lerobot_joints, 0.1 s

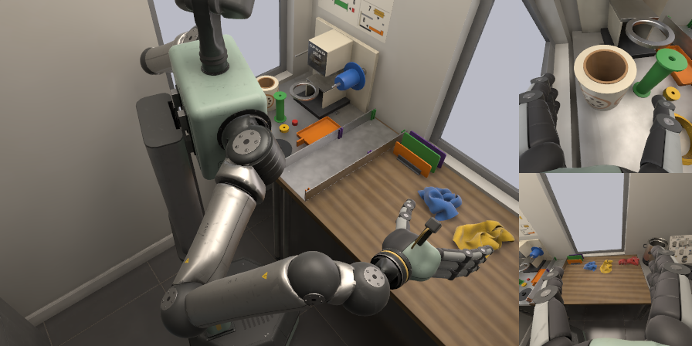R joints 110 136 -67 118 -58 41 171, 319 -551 674, 90 32 -29, 33 -94 -3, 126, tips 0 -75 145, 23 74 147, 0 74 147, -23 74 147. L joints -48 48 28 75 -18 23 135, 330 690 136, 83 2 -56, 3 -100 0, 126, tips 0 81 142, 23 -79 144, 0 -79 144, -23 -79 144. Torso joints 941. Base. Camera -100 -846 1317, 18 64 -75, 95 -32 -4
{"right_j1.pos": 109.8, "right_j2.pos": 136.4, "right_j3.pos": -67.1, "right_j4.pos": 118.5, "right_j5.pos": -58.3, "right_j6.pos": 40.9, "right_j7.pos": 171.3, "right_grip.pos": 100, "right_thumb_x.pos": 0.0, "right_thumb_y.pos": -75.3, "right_thumb_z.pos": 145.1, "right_index_x.pos": 23.0, "right_index_y.pos": 73.6, "right_index_z.pos": 146.7, "right_middle_x.pos": 0.0, "right_middle_y.pos": 73.6, "right_middle_z.pos": 146.7, "right_ring_x.pos": -23.0, "right_ring_y.pos": 73.6, "right_ring_z.pos": 146.7, "left_j1.pos": -48.0, "left_j2.pos": 47.6, "left_j3.pos": 27.6, "left_j4.pos": 74.6, "left_j5.pos": -17.9, "left_j6.pos": 22.9, "left_j7.pos": 134.9, "left_grip.pos": 100, "left_thumb_x.pos": 0.0, "left_thumb_y.pos": 80.6, "left_thumb_z.pos": 141.8, "left_index_x.pos": 23.0, "left_index_y.pos": -79.0, "left_index_z.pos": 143.9, "left_middle_x.pos": 0.0, "left_middle_y.pos": -78.7, "left_middle_z.pos": 143.9, "left_ring_x.pos": -23.0, "left_ring_y.pos": -79.2, "left_ring_z.pos": 143.7, "t1.pos": 941.1, "forward.pos": 0.0, "left.pos": 0.0, "turn_left.pos": 0.0}

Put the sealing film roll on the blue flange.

{"right_j1.pos": 109.7, "right_j2.pos": 136.4, "right_j3.pos": -67.1, "right_j4.pos": 118.5, "right_j5.pos": -58.3, "right_j6.pos": 40.9, "right_j7.pos": 171.3, "right_grip.pos": 100, "right_thumb_x.pos": 0.0, "right_thumb_y.pos": -75.3, "right_thumb_z.pos": 145.1, "right_index_x.pos": 23.0, "right_index_y.pos": 73.6, "right_index_z.pos": 146.7, "right_middle_x.pos": 0.0, "right_middle_y.pos": 73.6, "right_middle_z.pos": 146.8, "right_ring_x.pos": -23.0, "right_ring_y.pos": 73.6, "right_ring_z.pos": 146.8, "left_j1.pos": -42.4, "left_j2.pos": 48.5, "left_j3.pos": 23.5, "left_j4.pos": 70.8, "left_j5.pos": -18.1, "left_j6.pos": 22.6, "left_j7.pos": 134.0, "left_grip.pos": 100, "left_thumb_x.pos": 0.0, "left_thumb_y.pos": 80.1, "left_thumb_z.pos": 142.1, "left_index_x.pos": 23.0, "left_index_y.pos": -79.2, "left_index_z.pos": 143.9, "left_middle_x.pos": 0.0, "left_middle_y.pos": -78.2, "left_middle_z.pos": 143.6, "left_ring_x.pos": -23.0, "left_ring_y.pos": -79.1, "left_ring_z.pos": 143.7, "t1.pos": 941.1, "forward.pos": 0.0, "left.pos": 0.0, "turn_left.pos": 0.0}
